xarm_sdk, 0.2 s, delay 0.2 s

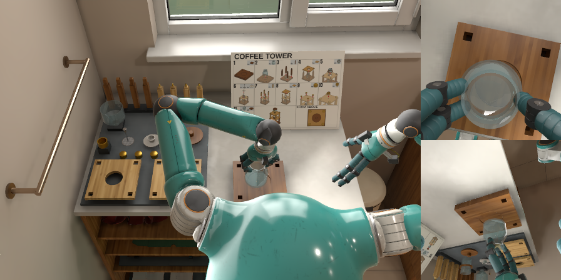R 328 -172 1037, 14 53 -84, -97 24 -1, 126, tips 0 -75 146, 12 74 147, -12 74 147. L 381 74 927, 28 9 -96, 25 -97 -2, 42, tips 0 31 145, 12 -30 147, -12 -27 147. Base. Camera -471 95 1971, 67 10 -74, 11 -99 -4
right.set_servo_cartesian([327.7, -171.6, 1036.7, -179.6, 33.0, -103.9])
right.set_gripper_position(850)
right.move_thumb(0.0, -74.9, 145.6)
right.move_index(11.5, 73.6, 146.7)
right.move_middle(-11.5, 73.6, 146.7)
left.set_servo_cartesian([381.3, 74.2, 927.1, -178.9, -16.9, 14.1])
left.set_gripper_position(285)
left.move_thumb(0.0, 30.9, 145.4)
left.move_index(11.5, -29.7, 146.7)
left.move_middle(-11.5, -27.4, 146.8)
base.move(0.0, 0.0, 0.0)

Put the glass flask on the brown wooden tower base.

right.set_servo_cartesian([327.5, -171.4, 1036.9, -179.5, 33.1, -103.9])
left.set_servo_cartesian([372.4, 56.3, 919.9, -179.5, -17.2, 15.0])
left.set_gripper_position(184)
left.move_thumb(0.0, 14.5, 141.2)
left.move_index(11.5, -15.4, 143.5)
left.move_middle(-11.5, -14.2, 143.6)
base.move(0.0, 0.1, 0.0)
